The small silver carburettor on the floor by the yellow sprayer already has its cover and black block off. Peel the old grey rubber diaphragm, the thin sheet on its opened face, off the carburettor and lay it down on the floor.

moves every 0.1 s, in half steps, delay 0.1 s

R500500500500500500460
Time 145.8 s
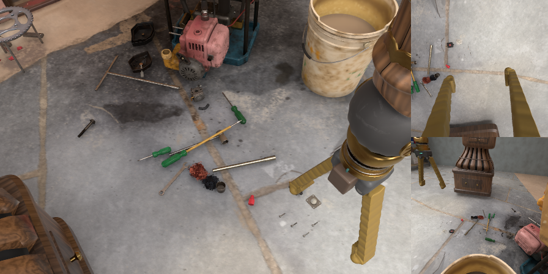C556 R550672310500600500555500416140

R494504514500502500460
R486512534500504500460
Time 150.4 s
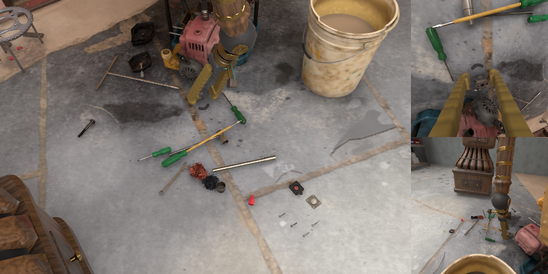C556 R488739446468593519411477461056

R495514503
hold
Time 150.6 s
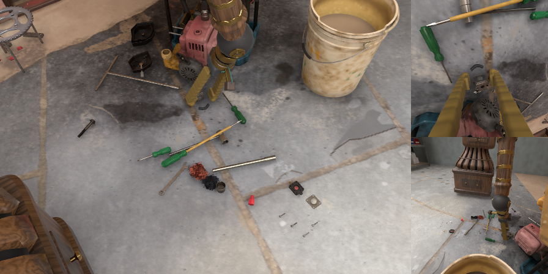C556 R487741447468593519410477462056

R500500500500500500500
hold
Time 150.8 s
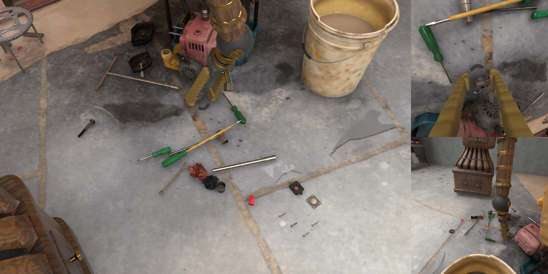C556 R487742447468593519410477462056

hold
hold
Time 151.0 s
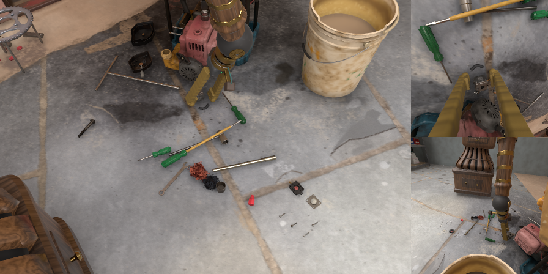C556 R487742447468593519410477462056

R501498502500500500476
hold
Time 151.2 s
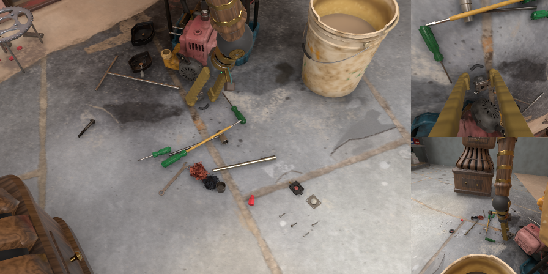C556 R487741447468593519410477462056

hold
hold
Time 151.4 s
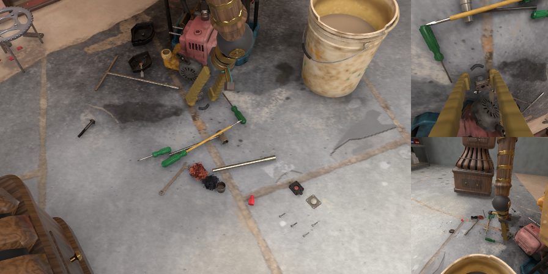C556 R487741447468593519410477462056

hold
hold
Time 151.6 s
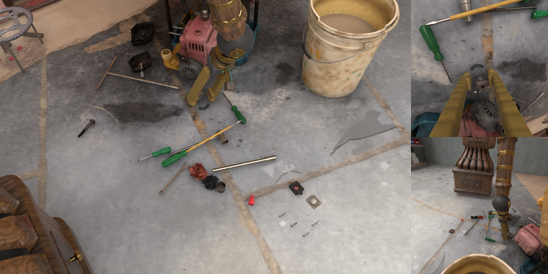C556 R487741447468593519410477462044

hold
hold
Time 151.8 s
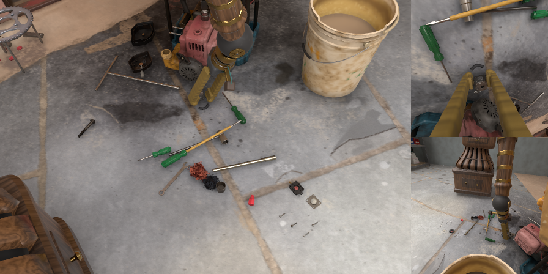C556 R487741447468593519410477462036

hold
R501498497
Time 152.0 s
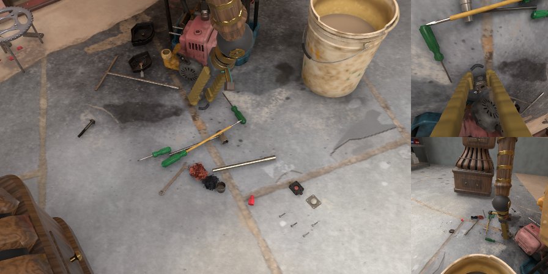C556 R487741447468593519410477462036

R503498496
R504496494
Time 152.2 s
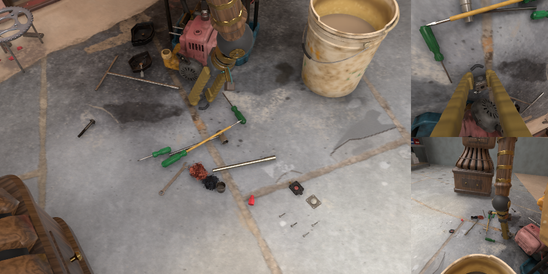C556 R487741447468593519410477462035

R503492492
R504486489
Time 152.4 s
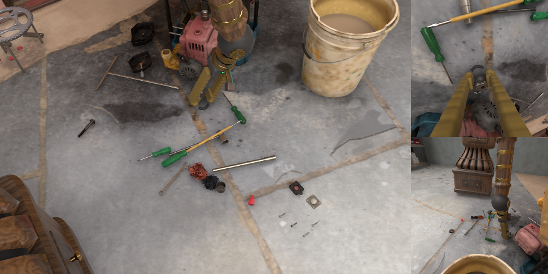C556 R487741446468593519410477462035

R505478488
R507472487
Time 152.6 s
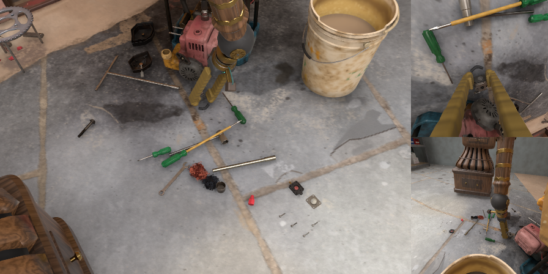C556 R488739445469593520410478462035

R504470487
R502480490
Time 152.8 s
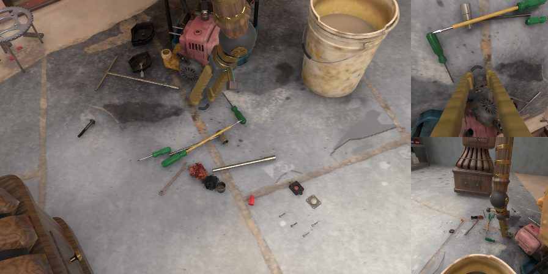C556 R488736443469593520410478462035

hold
hold
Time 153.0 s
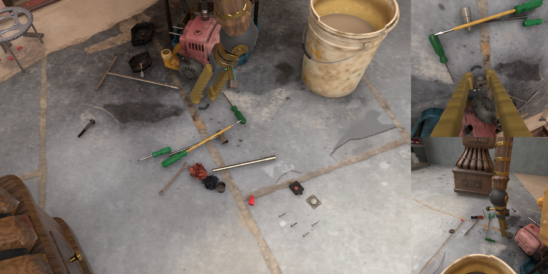C556 R489734442469593519410478462035

hold
R500496496495492494500
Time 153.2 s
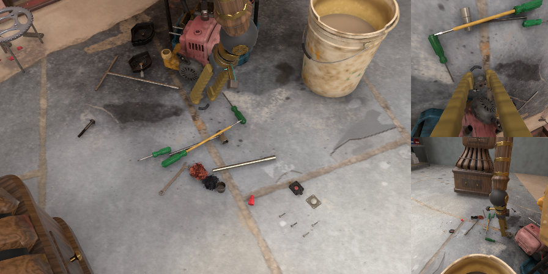C556 R489734442468593519410477462035

R502494490491482487500
R501492488488476481500
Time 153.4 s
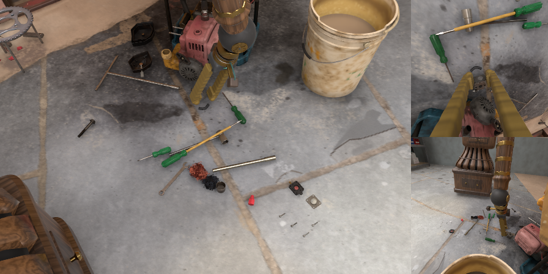C556 R489734442470594516411479459035

R497492486487474479500
R495492485486472478500
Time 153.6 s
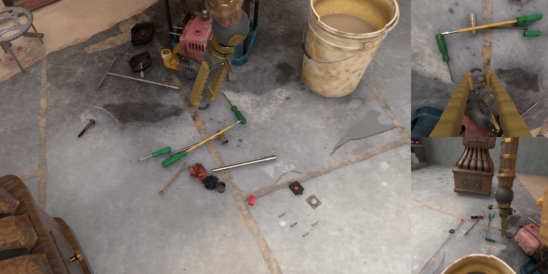C556 R489733440476597510414483451035

R491494482486472476500
R486498482485472479500
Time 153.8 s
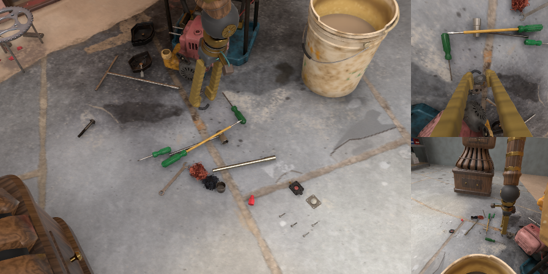C556 R488733438483599503419488443035

R484498481485472479500
R482500482486474478500
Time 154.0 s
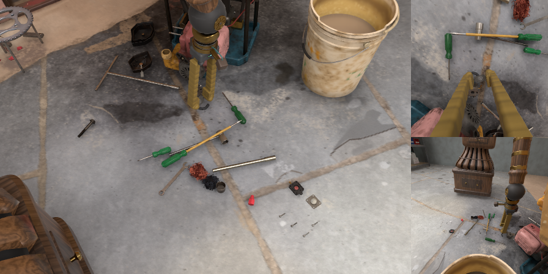C556 R486733437491600497424491435035

R483500484486474478500
R481502485486474480500
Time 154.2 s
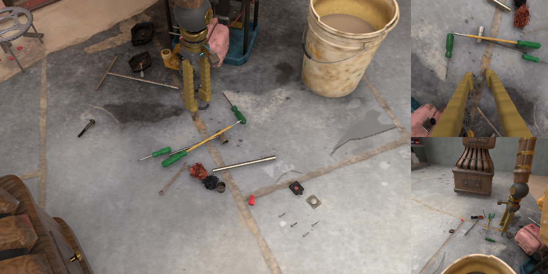C556 R484733435500600492430494429035

R481502485487474479500
R481504485487474479500
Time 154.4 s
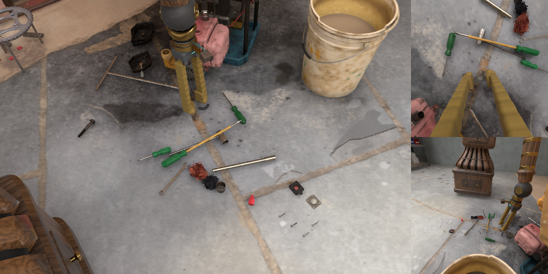C556 R482733433508599487437495423035

R479506486486474478500
R479510486486472478500
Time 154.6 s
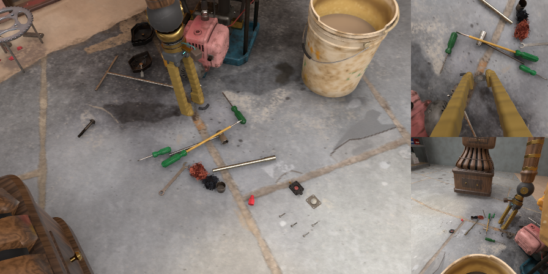C556 R480733431516597484444496417035

R480510488486472478500
R480512488486472478500
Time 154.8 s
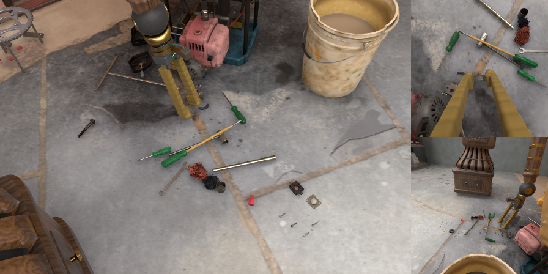C556 R478735430526595482453496412035

R483514488486472476500
R487516491486472476500
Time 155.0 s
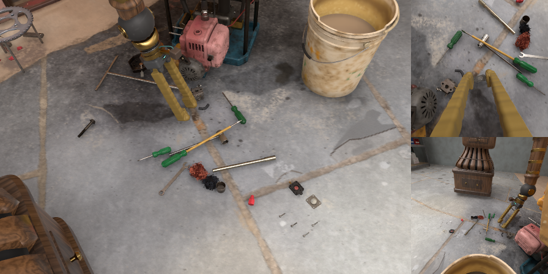C556 R476736428535591480462494408035

R488518495486472478500
R489520496492480484500
